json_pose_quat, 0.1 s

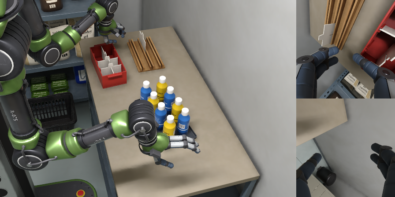R 523 -288 238, 78 -11 -62, 61 -9 78, 100, tips 0 -59 146, 12 58 147, -12 58 147. L 440 503 150, 46 35 -81, -76 -31 -57, 28, tips 0 23 145, 12 -22 146, -12 -22 146. Base. Camera 249 -890 1153, 17 68 -71, 98 -22 3
{"right": {"position": [0.523, -0.288, 0.238], "rotation": [0.330, 0.680, 0.589, 0.286], "gripper": 0.100, "thumb": [0.000, -0.059, 0.146], "index": [0.012, 0.058, 0.147], "middle": [-0.012, 0.058, 0.147]}, "left": {"position": [0.440, 0.503, 0.150], "rotation": [0.287, -0.803, 0.512, -0.105], "gripper": 0.028, "thumb": [0.000, 0.023, 0.145], "index": [0.012, -0.022, 0.146], "middle": [-0.012, -0.022, 0.146]}, "base": [0.000, 0.000, 0.000]}

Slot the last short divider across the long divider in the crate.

{"right": {"position": [0.524, -0.288, 0.238]}, "left": {"position": [0.460, 0.520, 0.146], "rotation": [0.248, -0.909, 0.299, -0.152], "thumb": [0.000, 0.022, 0.146]}}
